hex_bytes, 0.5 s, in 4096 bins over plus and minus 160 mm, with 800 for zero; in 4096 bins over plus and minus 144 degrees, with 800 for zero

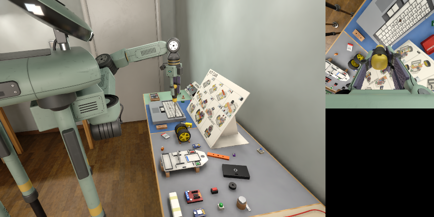R 48 364 956, 0 100 -1, 55 1 84, 31. Base. Camera 555, -2 44 90, 100 5 0

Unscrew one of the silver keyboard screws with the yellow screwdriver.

80880978B7FF80495CD20800800800
